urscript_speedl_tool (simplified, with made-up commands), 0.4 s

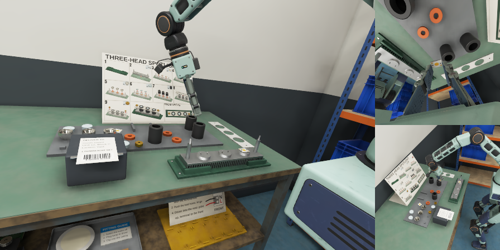R 54 158 643, 43 90 5, -12 0 99, 29. Base. Camera 291, 5 33 94, 99 -15 0

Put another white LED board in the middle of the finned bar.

speedl(in_tool([-0.080, -0.136, 0.039, 0.52, 0.01, 1.10]), a=5)
rq_move(213)
set_base([0.000, 0.000, 0.000])
